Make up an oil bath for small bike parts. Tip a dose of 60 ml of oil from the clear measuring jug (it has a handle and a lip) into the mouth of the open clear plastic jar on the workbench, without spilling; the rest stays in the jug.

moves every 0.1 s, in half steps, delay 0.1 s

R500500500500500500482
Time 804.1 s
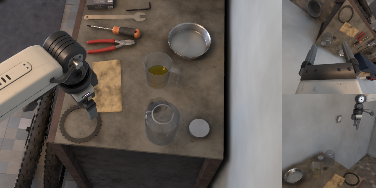C562 R465683338500600500438500578068

R506508508496492499500
R516522521491478498500
R528538536485464496500
R537548549481454495500
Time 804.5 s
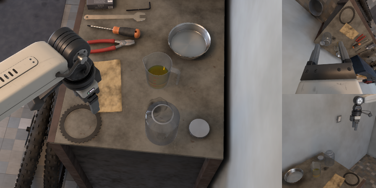C562 R468687342502600494427506568050

R544554557478448495500
R547556562478444495500
R549556566478444495500
R549556569478444492500
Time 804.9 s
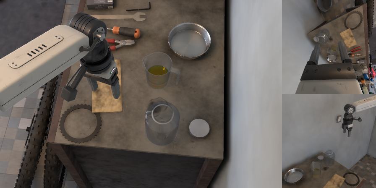C562 R478699355511597480407517532050

R548558571478444492500
R548556571478444495500
R549556569478446495500
R549556569478446492500
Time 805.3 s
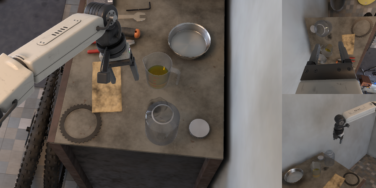C562 R489711370525592471403523488050

R549558569478444492500
R549556569478444495500
R548556565478444495500
R547556562479444493500
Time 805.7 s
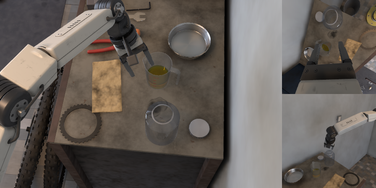C562 R499724385541586470418521446050

R546556558478444492500
R545556552478444492500
R542556547478444495500
R541556541478444495500
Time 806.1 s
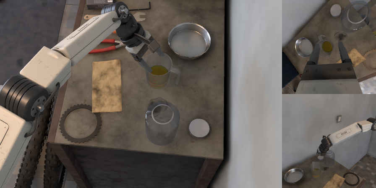C562 R509736397556579477448512415050

R537556533479446493500
R534554525481452495500
R530548517487466497500
R526544509494484498500
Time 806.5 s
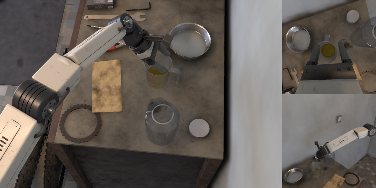C562 R516747402565575487480501402050

R517532504498494499500
hold
hold
R501502498
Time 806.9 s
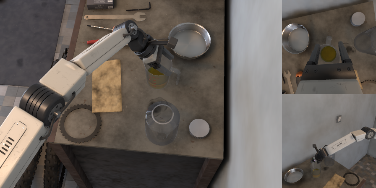C562 R519751403566574489483500401050

R510516498
R520530498
R528538497
R531538497500498500500
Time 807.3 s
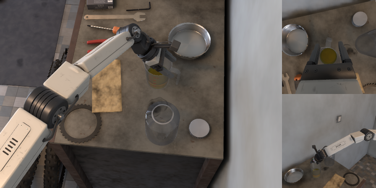C562 R522756402566574489483500401050

R528536497
R524532496
R519526495
R514518496
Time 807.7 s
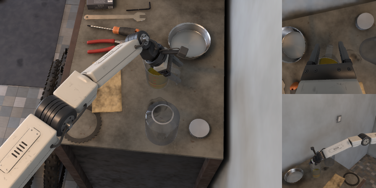C562 R528763402566574489484500401050

R505510497500500500460
R501504498498500499460
R500502500498500499463
hold
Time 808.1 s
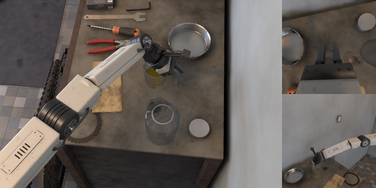C562 R528764401566574489484500401016

R500496503
R500486503
R500472500
R500454500
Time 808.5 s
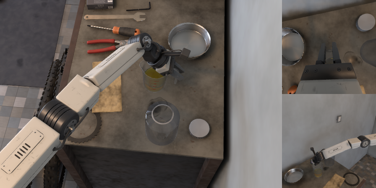C562 R529762401566574489484500401017

R500444500
R500460500
R500484500
hold
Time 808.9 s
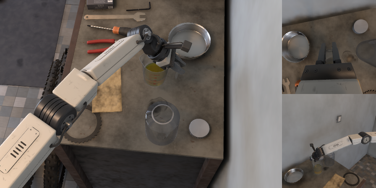C562 R529754401566574489484500401017

hold
hold
R500482497499498492500
R502462491498496480500
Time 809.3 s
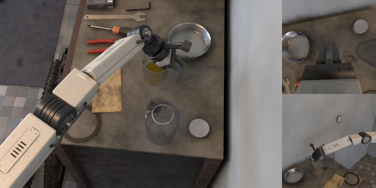C562 R529753401568572489484500401017

R512442482497494472500
R523434469495492468500
R534430458497490466500
R542432449497488466500
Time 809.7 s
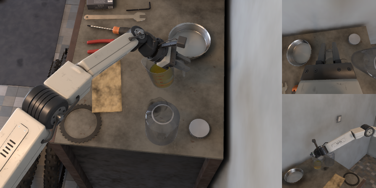C562 R533740395584554492490500400017

R547436440497488466500
R545440436498490465500
R540446435499490466500
R532452436499490466500
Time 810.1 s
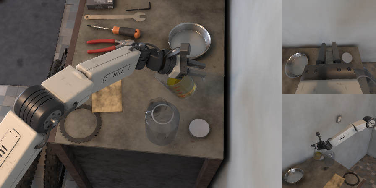C562 R543727382595530499498500400017

R519460436501490464500
R505466440501490464500
R489474450501490467500
R476482460503492471500
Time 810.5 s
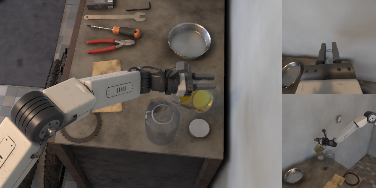C562 R544720369600505506506500400017

R471490469503496477500
R472494480501498483500
R482498490500500490500
hold
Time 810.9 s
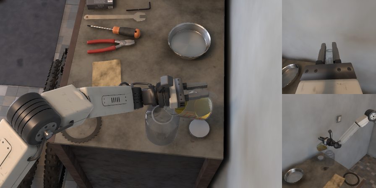C562 R539718364599491508508501400017

R500500500500500500500
hold
hold
hold
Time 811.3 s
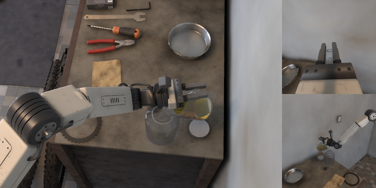C562 R539718364599491508508501400017

hold
hold
hold
hold
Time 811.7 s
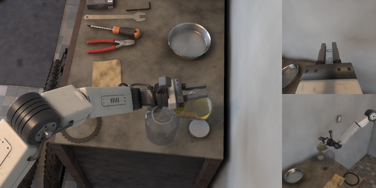C562 R539718364599491508508501400017

hold
R501494498502502491500
R500490497503502484500
R495488496503502484500
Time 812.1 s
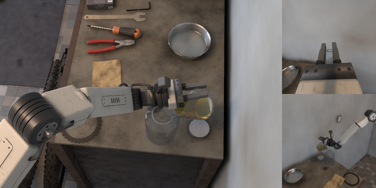C562 R539718364599486507507501400017

R491488498501500486500
R487492500501500486500
R487492500502500488500
R488492498502500488500
